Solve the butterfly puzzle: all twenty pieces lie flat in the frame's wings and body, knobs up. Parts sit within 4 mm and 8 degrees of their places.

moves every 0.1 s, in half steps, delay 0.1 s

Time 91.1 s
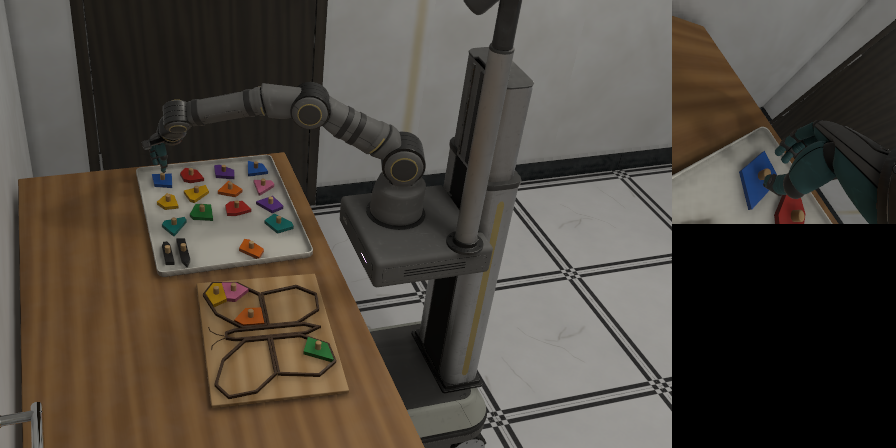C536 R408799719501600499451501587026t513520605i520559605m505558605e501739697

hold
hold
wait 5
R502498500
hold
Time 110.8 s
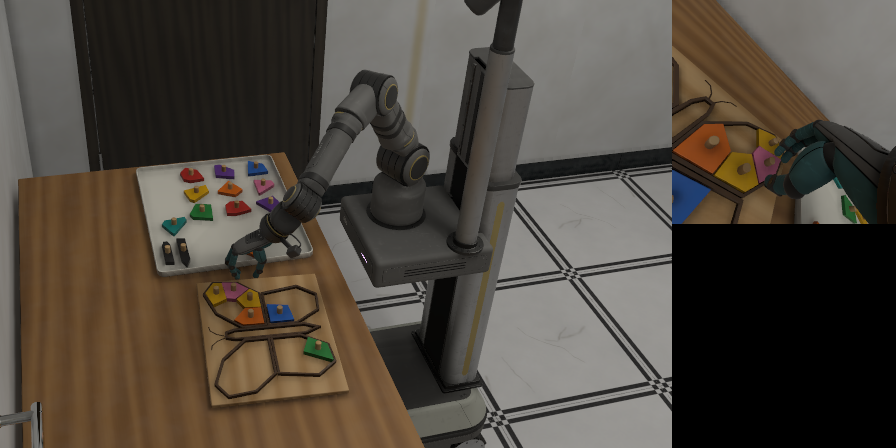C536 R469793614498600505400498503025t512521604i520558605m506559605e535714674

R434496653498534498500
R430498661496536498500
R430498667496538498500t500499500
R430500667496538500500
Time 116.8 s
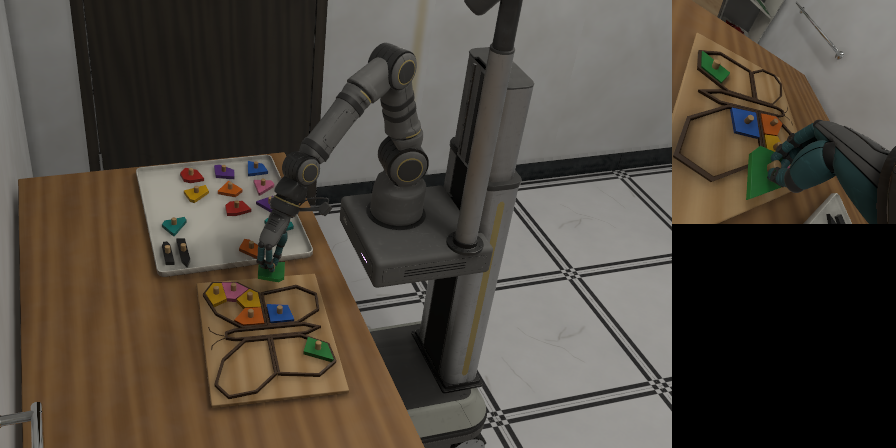C536 R486793614499600501449500414005t513529605i520548606m505545605e543708689

R525514460498474498500
R512516480t500505498m500499499
R504510492498494500500i499496499
hold
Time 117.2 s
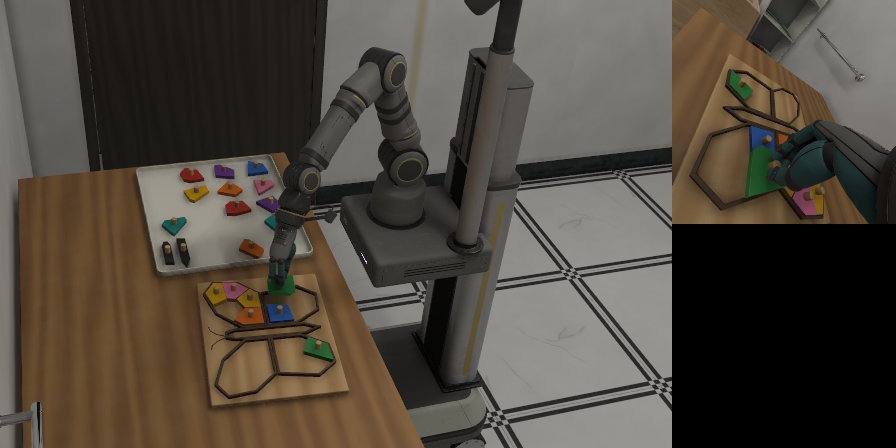C536 R490796608500600500459500409005t513529604i520548606m505545605e538709687

Rt500504499m500499500
R498500502i499496498
hold
hold
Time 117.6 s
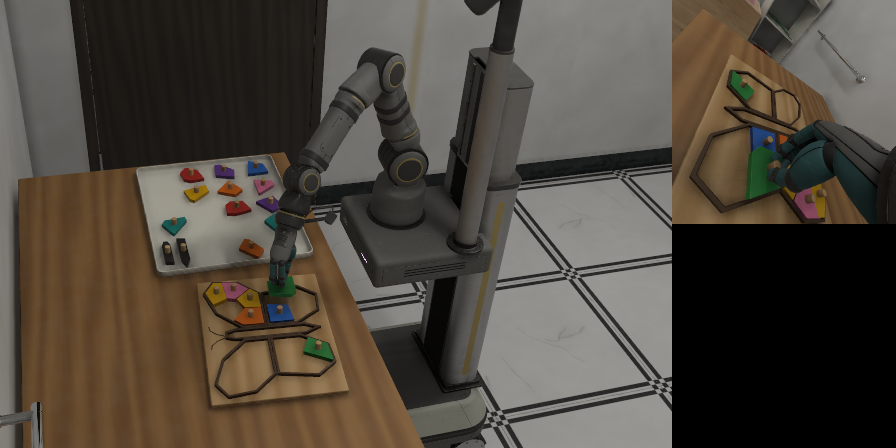C536 R490796608499600500460499408005t513528604i520548606m505545605e538709687

hold
hold
R498498502
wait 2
R496510500500502504500
R496522500498504508500
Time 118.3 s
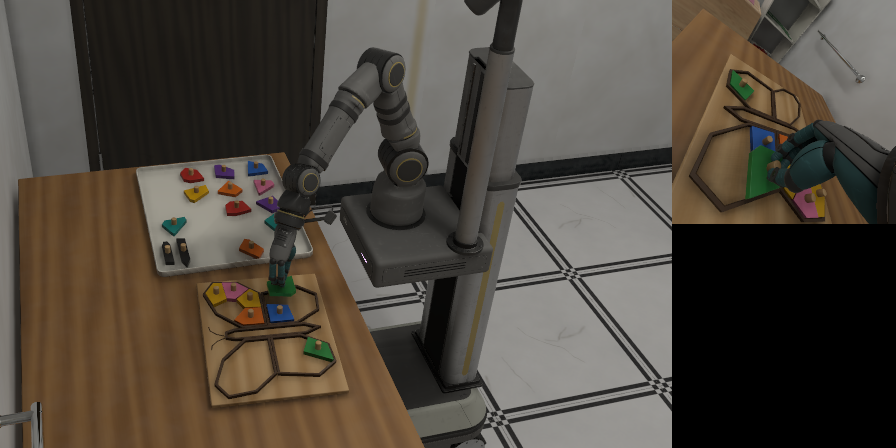C536 R490796608499600500460499408005t513528604i520548605m505545605e538709688

R496532500
R498534500
R498528502
R498522502
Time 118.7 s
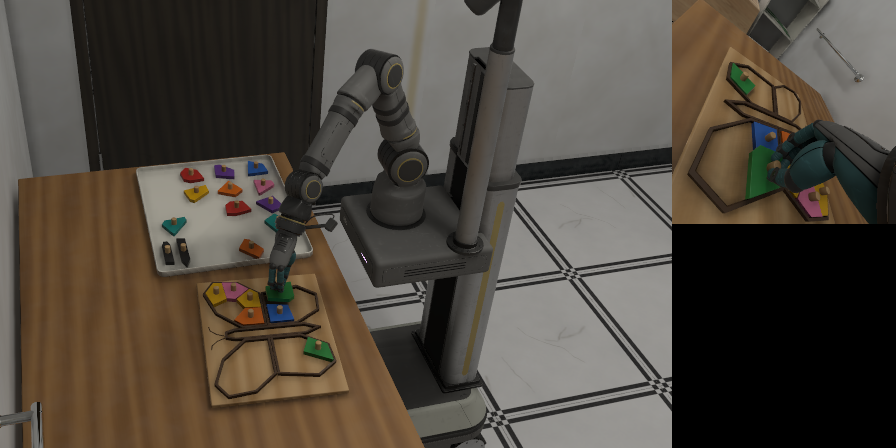C536 R489800608496600499459497409005t513528604i520548605m505545605e537710686

R496516500
R492510500
hold
R494502500
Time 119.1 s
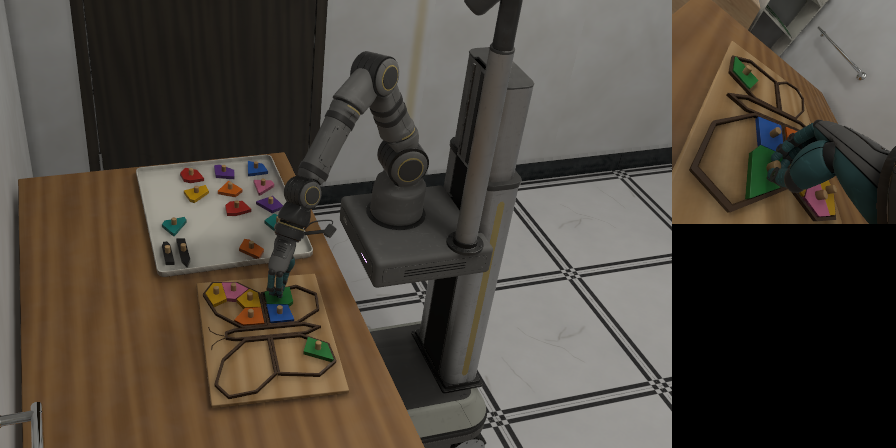C536 R488803608496600499458497409005t513528604i520548605m505545605e534711686

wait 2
R498500502t501506498
Rt501507498m500499499
Rt501503499i500498499
R498498502t500499500i500499500m500500501
Rt500498500i500501500m500501500
R498496500t500498500i500501500m500502500
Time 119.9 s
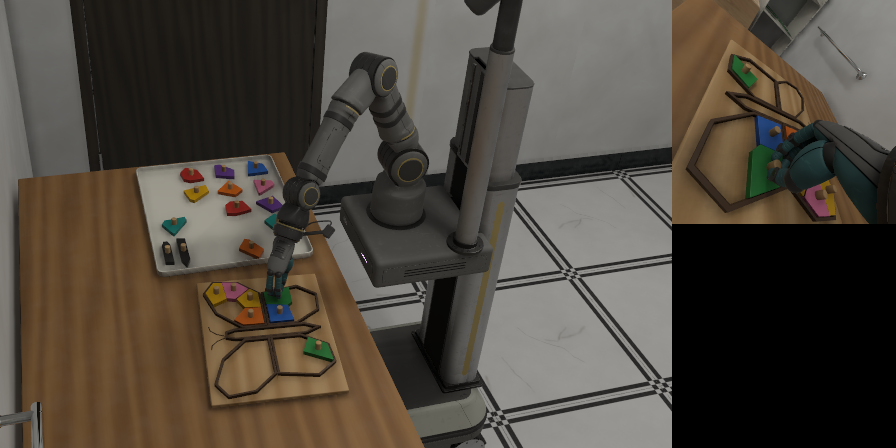C536 R488803608496600499458497409006t513528604i521548605m505545605e534711686

Rt500498500i499502500m500503500
Rt500497500i500503500m500504500
R500492502t500492500i500508500m500512500
R500484502t500494500i500508500
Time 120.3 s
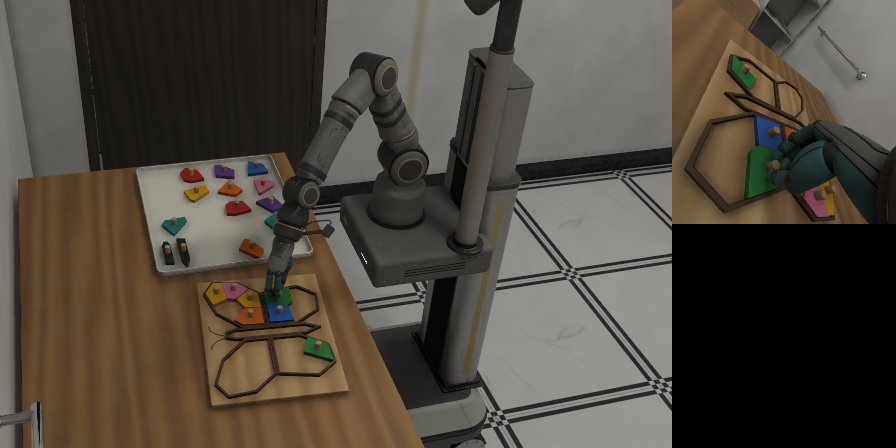C536 R488803608496600499458497409012t513525604i520551605m505548605e534711686

R500466504
R500450508
R496444522500496500500
R495456544500494500500
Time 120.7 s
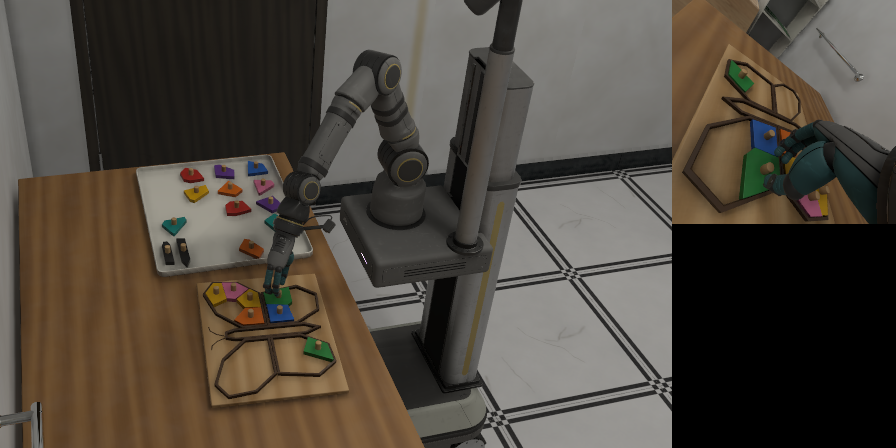C536 R488799608496600499459497409025t513520604i520558606m505558605e537710687

R491472576500488498500
R487488608502484498500
R486496636502478498500
R484500652502476498500
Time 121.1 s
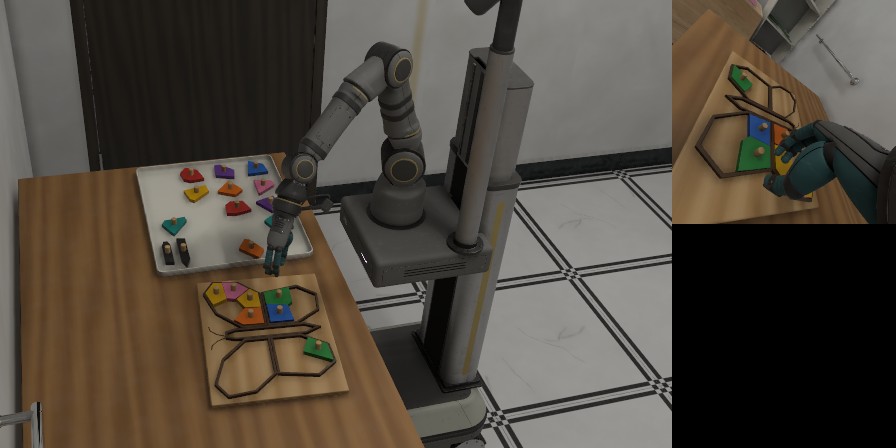C536 R486793621496600499465498406026t513520604i520559606m505558605e546707693

R484498660500474498500
R484498664500474498500
R484498666500474496500
R484500668502474496500
